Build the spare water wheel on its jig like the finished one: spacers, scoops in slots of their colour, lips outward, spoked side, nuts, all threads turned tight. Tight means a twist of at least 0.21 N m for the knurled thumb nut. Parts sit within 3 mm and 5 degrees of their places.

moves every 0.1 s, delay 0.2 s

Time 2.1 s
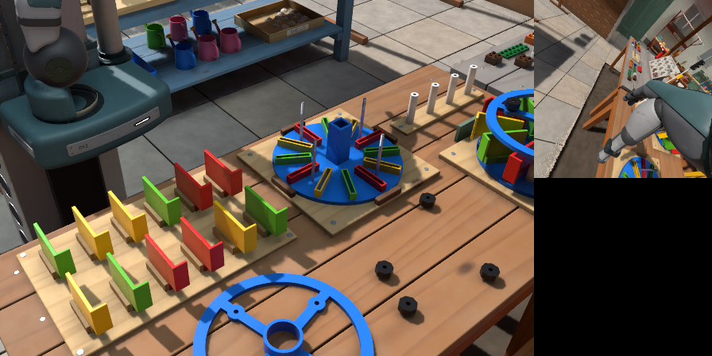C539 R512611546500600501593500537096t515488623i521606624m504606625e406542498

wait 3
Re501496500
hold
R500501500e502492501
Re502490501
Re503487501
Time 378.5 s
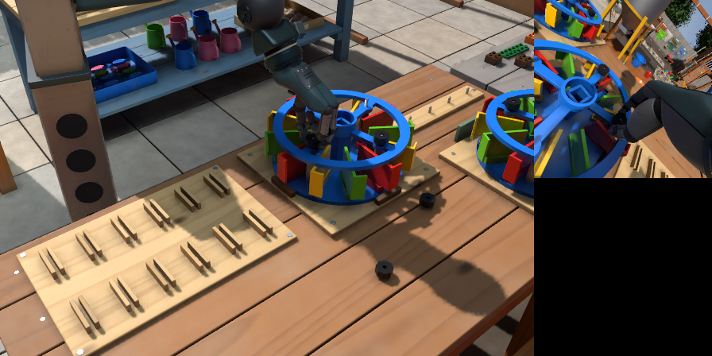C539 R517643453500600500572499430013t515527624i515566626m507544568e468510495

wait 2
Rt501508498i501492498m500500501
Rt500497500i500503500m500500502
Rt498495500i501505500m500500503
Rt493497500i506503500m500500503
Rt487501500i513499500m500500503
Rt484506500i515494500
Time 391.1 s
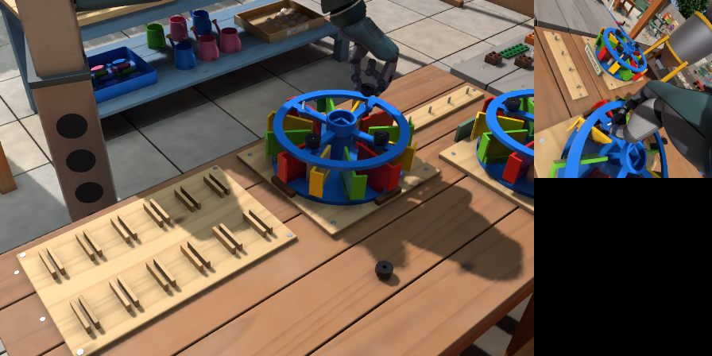C539 R544636485493600503590507457012t516527624i515563625m507545563e478507513

R502505501499500497500
R501505501
R500506501
R500506500
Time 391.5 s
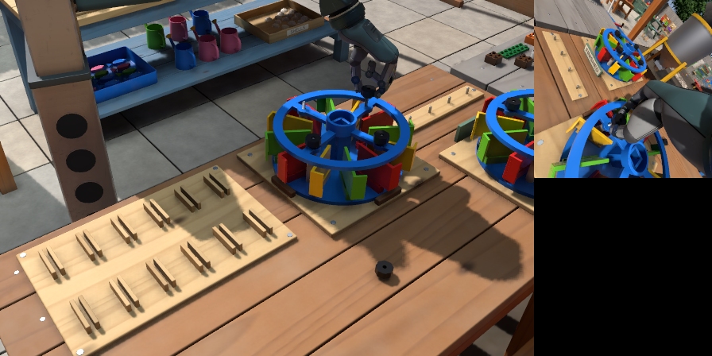C539 R545638485496600502590504457012t516527624i515563625m507545563e479508513

R500506500
R500507500
R500500500
hold
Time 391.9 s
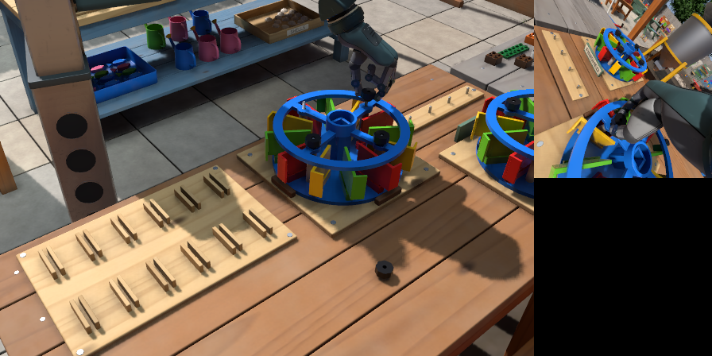C539 R545640485496600502590504457012t516527624i515563625m507545563e480510512

hold
hold
hold
hold
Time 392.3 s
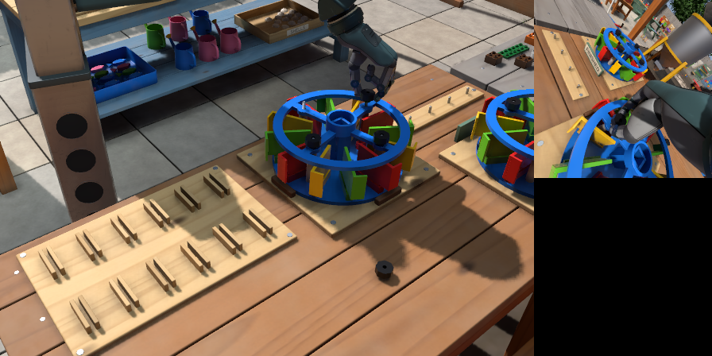C539 R545640485496600502590504457012t515527624i515563625m507545563e480509512

R500494500
R500489500
R500491500
hold
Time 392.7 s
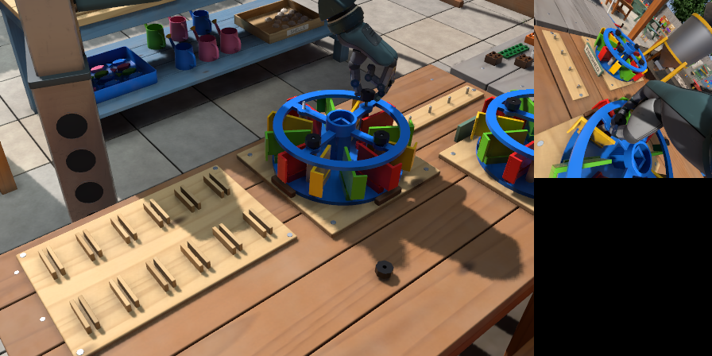C539 R545638485496600502590504457012t515527624i515563625m507545563e479508513

hold
hold
R500501500
R500503500499500499500
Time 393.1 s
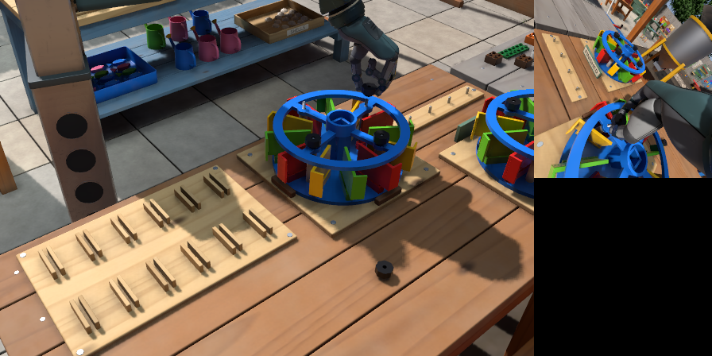C539 R545637485496600502590504457012t515527624i515563625m507545563e478507513

R500505500
R499506500
R500506500
R500506500
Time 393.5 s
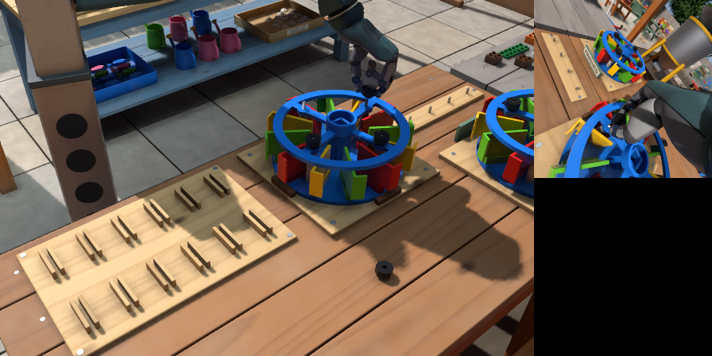C539 R545638485497600501590503457012t515527624i515563625m507545563e479508513

R500506500
R500500500
R501498499500500500500
hold
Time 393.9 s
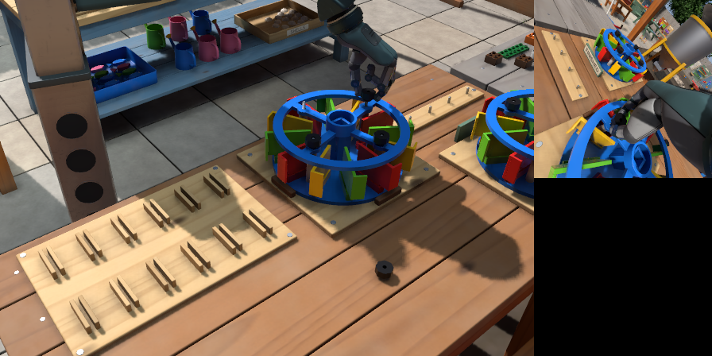C539 R545640485497600501590503457012t516527624i515563625m507545563e480509512

hold
hold
hold
R500494500
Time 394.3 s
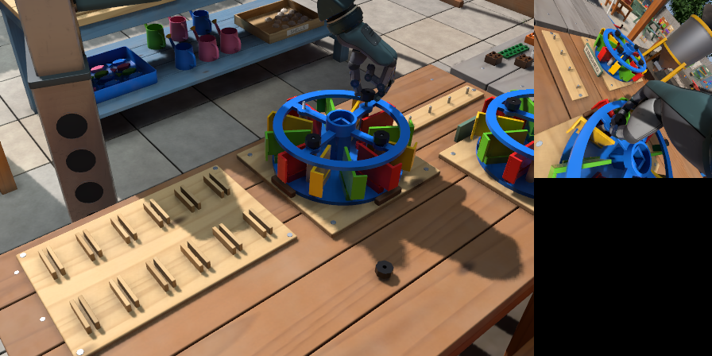C539 R545639485497600501590503457012t516527624i515562625m507545563e480509512

R501490500
R500493500
hold
hold
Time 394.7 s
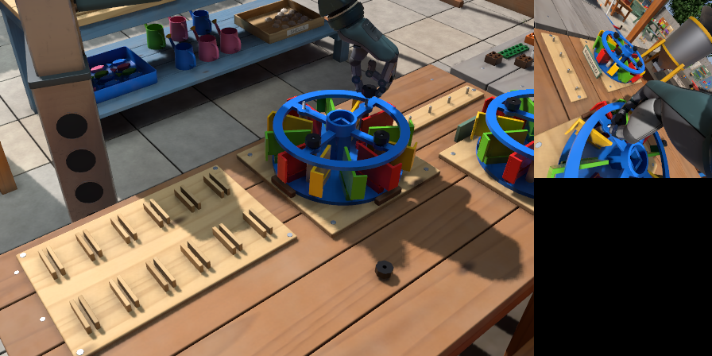C539 R545637485497600501590503457012t516527624i515563625m507545563e478507513

hold
R499502501
R499504501501500501500
R500506500
R500506500
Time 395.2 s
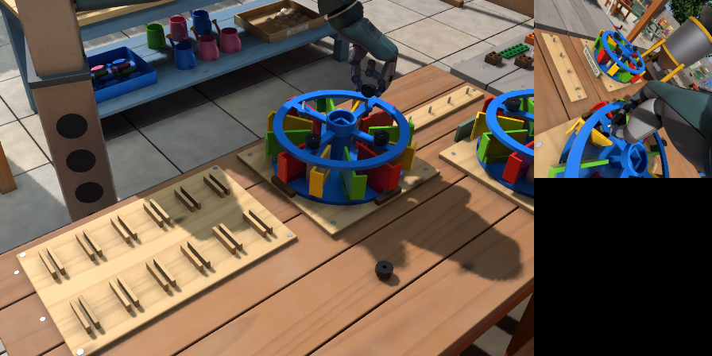C539 R545637485497600501590503457012t516527624i515563625m507545563e478508513

R500506500
R500506500
R500506500
R500505500
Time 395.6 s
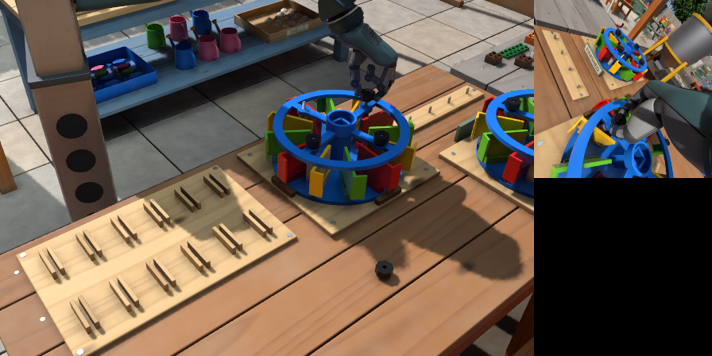C539 R545640485496600502590504457012t516527624i515563625m507545563e480510512

R500505500
hold
hold
hold
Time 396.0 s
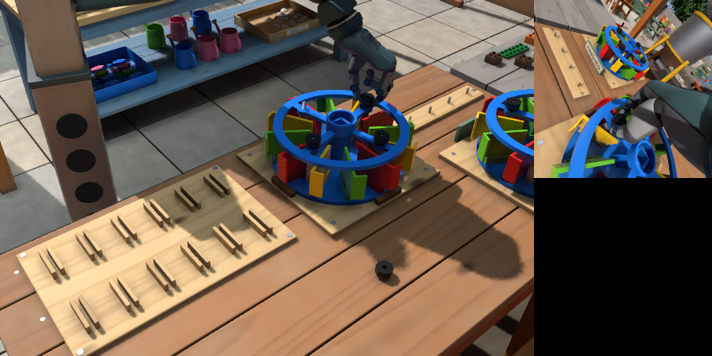C539 R545642485496600502590504457012t515527624i515562625m507545563e481511512

Rt501509498i501492498
Rt500502500i500498500
Rt500498500i500502500
Rt500496500i500503500
Rt500494500i500508500m500500501
Rt500489500i500514500m500499505
Rt500493500i500511500m500498507
Rm500498508
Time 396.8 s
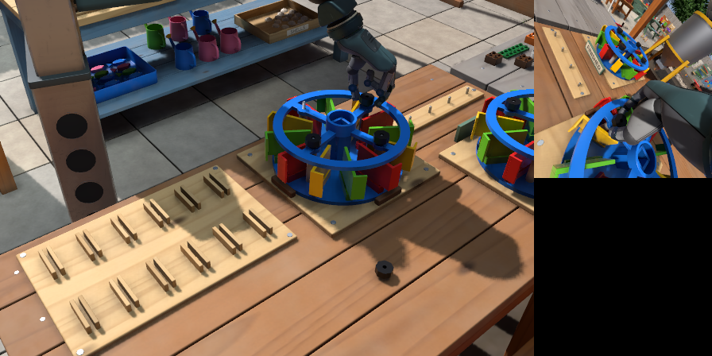C539 R545642485496600502590504457022t515520624i515571625m507544564e481511512

Rm499500506
Rm499501504
R500500500499500499500m500501503
R500498500497500494500
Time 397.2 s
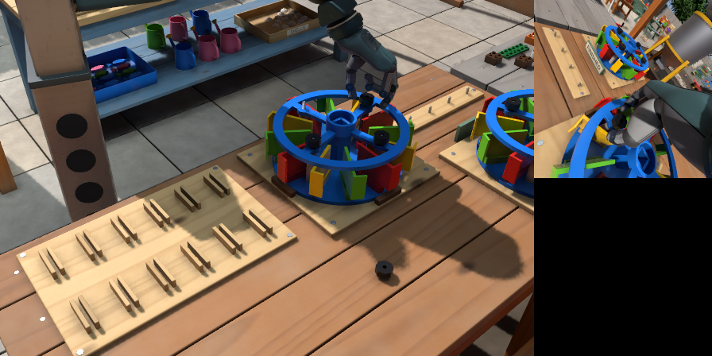C539 R545642485496600502590504457029t515516624i515577625m506543572e481511512

R500497500495500489500m500500501
R499497500493500485500
R499497500493500485500
R499498500494500488500
